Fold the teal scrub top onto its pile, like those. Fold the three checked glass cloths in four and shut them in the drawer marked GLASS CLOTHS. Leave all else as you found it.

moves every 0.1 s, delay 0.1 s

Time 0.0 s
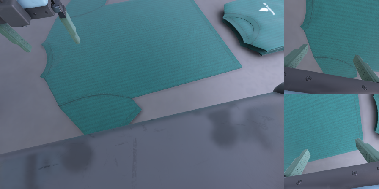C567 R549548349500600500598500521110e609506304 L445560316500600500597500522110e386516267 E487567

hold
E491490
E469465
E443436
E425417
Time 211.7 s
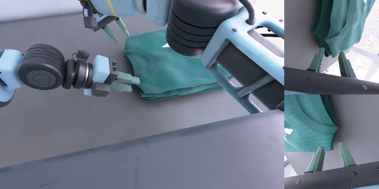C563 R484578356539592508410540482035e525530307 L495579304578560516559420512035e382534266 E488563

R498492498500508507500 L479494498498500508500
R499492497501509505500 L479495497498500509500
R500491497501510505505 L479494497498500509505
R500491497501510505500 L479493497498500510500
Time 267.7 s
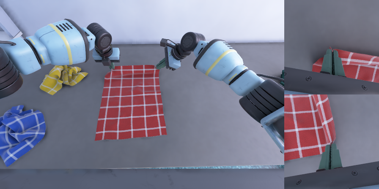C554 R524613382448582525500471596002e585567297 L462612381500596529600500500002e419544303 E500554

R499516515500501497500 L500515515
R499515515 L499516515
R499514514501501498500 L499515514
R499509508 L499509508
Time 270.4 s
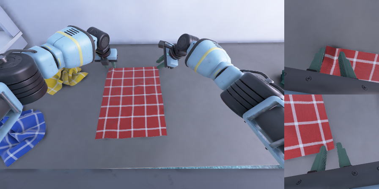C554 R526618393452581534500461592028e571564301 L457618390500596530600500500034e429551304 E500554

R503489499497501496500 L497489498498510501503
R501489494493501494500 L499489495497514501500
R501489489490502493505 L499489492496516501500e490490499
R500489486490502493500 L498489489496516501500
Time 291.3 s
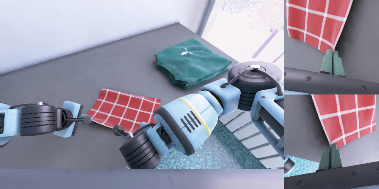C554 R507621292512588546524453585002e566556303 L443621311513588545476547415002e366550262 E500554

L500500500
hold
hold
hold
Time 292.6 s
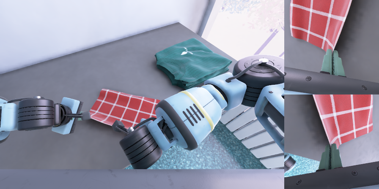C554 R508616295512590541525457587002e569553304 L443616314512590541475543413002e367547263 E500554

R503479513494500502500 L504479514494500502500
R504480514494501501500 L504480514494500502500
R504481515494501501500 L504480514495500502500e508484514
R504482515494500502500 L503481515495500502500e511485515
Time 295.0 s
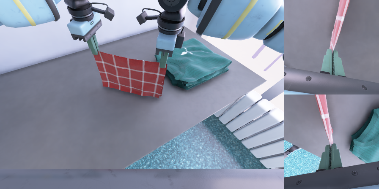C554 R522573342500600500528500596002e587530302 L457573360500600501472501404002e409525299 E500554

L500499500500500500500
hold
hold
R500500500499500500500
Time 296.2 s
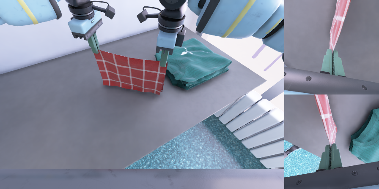C554 R522573342500600500528500596002e586530302 L457573361500600501472501404002e410524299 E500554

hold
hold
hold
hold
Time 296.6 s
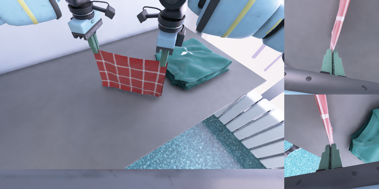C554 R522573342500600500528500596002e586530302 L457573361500600501472501404002e410524299 E500554

hold
hold
hold
hold
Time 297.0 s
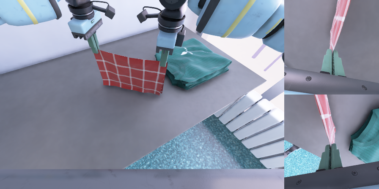C554 R522573342500600500528500596002e586530302 L457573361500600501472501404002e410524299 E500554

hold
hold
hold
hold
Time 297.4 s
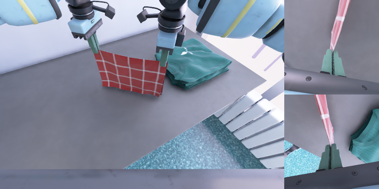C554 R522573342500600500528500596002e586530302 L457573361500600501472501404002e410524299 E500554

hold
hold
hold
hold
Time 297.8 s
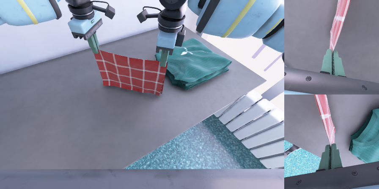C554 R522573342500600500528500596002e586530302 L457573361500600501472501404002e410524299 E500554

hold
hold
hold
hold
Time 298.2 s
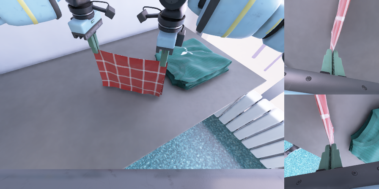C554 R522573342500600500528500596002e586530302 L457573361500600501472501404002e410524299 E500554

hold
hold
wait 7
R498504493 L497504493499499500500
R496508486 L495509486
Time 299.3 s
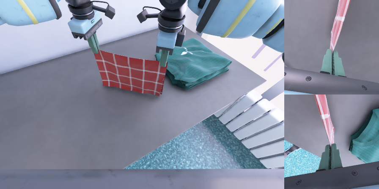C554 R522573342500600500528500596002e586530302 L457573360500600501472501404002e410524299 E500554

R495509483 L495510483
R495508484 L495509483
R496509484500500499500 L495509484
R495509484501500499500 L495509484501500499500
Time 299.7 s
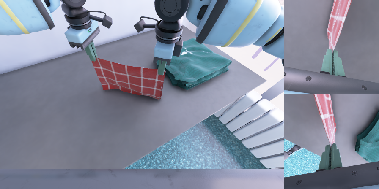C554 R519578334501600501528499596002e588533302 L454578352500600500473500404002e402527296 E500554

R495508483502500500500 L496508484502500499500
R495508483503500499500 L495508483502500499500
R496508484503500499500e503499499 L496508483503500499500
R495508484502500499500 L495508484503500499500
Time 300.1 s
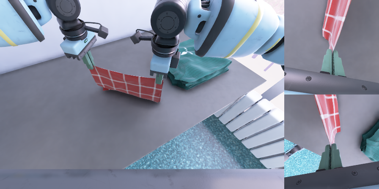C554 R517581326502600505528495596002e589534302 L453581345501600505473505404002e394529292 E500554

R496509485503500499500 L495509485502500499500
R496510485503500499500 L496511486503500499500
R496510486503500499500 L497511486504500499500e485503489
R496511486504500499500 L496511486504500499500e486501489
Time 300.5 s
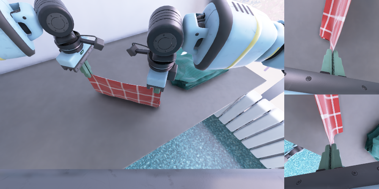C554 R515586320503599510528490595002e589535302 L451586338503599510473510404002e387531287 E500554

R496512486504500499500 L496511487503500499500
R496513487504500499500 L496512487503500498500
R497513488504500499500 L497513487504500498500
R497513487504500499500 L497513487504500499500
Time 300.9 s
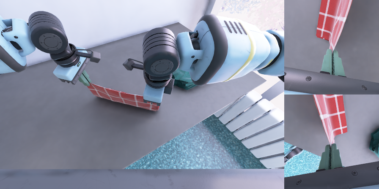C554 R514591314505599516528483595002e587537302 L449591333505599516474516405002e382533283 E500554

R497513487504500499500 L496513487504500499500
R497514488504500499500 L496514488504500499500
R496514488504500499500 L497514488504500499500
R496514488504500499500 L497514488504501499500
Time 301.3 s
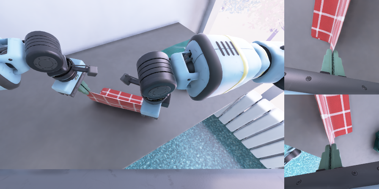C554 R512597309506597522527477593002e586540303 L448597328506598521474522406002e378535279 E500554

R497513488504500499500 L497513488504501498500
R497513488504500499500 L497513488504500498500
R496513488504500499500 L497513488504500499500
R497514488504500498500 L496514488504500499500
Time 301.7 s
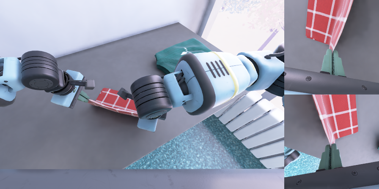C554 R510603304508596528527471592002e581544304 L446603322508596528474529408002e373540273 E500554

R497514488504500498500e487505502 L496514488505500499500
R497514489505500499500 L497514488505500498500
R497513489505499499500 L497513489504500498500
R497514488504500499500 L497514489504500499500
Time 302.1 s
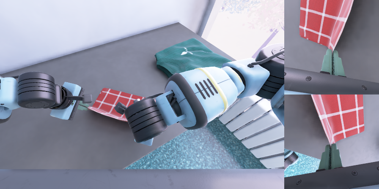C554 R509609298510593535526464590002e575547304 L444609317510593534475536410002e369543268 E500554

R497514489504500499500 L497514488505500499500
R497514489505500499500 L497514489505500499500e494505490
R497514489505500499500 L497514489504500499500
R497514489504500498500 L497514489504500498500
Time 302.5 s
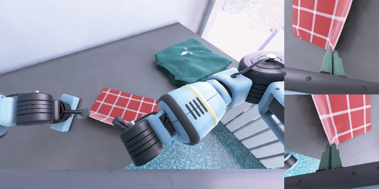C554 R508616293512590541525457587002e569552304 L443616312512591541475542413002e367546264 E500554

R497514489504500498500 L497514489504500498500
R497513490504500499500 L497513490504500499500
R498508494 L498508494503500499500
R500503498501500500500 L500503498
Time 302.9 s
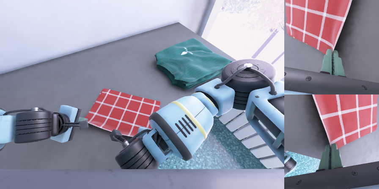C554 R507621290513588546525452584002e563556303 L442621308514588546476548415002e365549259 E500554

hold
R500500500 L500500500
R500500500500500500510 L500500500500500501510
R500500500500500500506e496493501 L500500500500500501506
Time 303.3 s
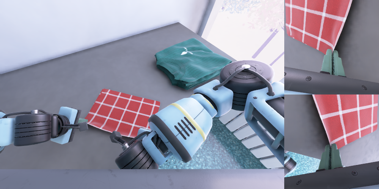C554 R507621289513588546525452584009e563556303 L442621308513588546476547415005e365549259 E500554

R500500499500500500504e493490501 L500499499500500500508
R499499498 L499499499
R499498498500500500509 L499499499500500500505
R500498498 L499499498
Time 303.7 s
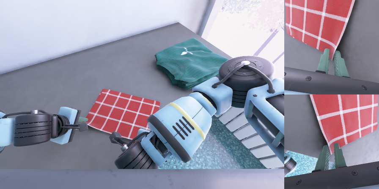C554 R506621289513588546524452584018e561554304 L442621308513588546476547415018e365549259 E500554

R500498498500500500505 L499498498500500501505
R499497498e497495501 L500497498
R499496498499500500503e496492501 L500496498500500500503
R499494498496500501500e502492501 L499494497497500501500
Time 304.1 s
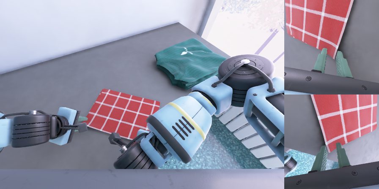C554 R506619288513588546524452584026e560552304 L442620307513588546476547415026e365549258 E500554

R499492498493500502500e510492502 L499492497493500502500
R500488498490500502500 L499488498490500503500
R500484498488500503505 L498485499488500504505
R500481499488500504500 L498481501488500504500
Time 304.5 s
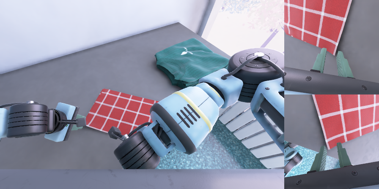C554 R506614287510594533526466590031e567548305 L441614305509594533474534410031e366545262 E500554

R501479502488500503500 L496479504488500503500
R502476506488500503500 L494476508488500503500
R502473509489500503505 L492474512488500504505
R504470512489500503500 L491470516488500504500e507480513
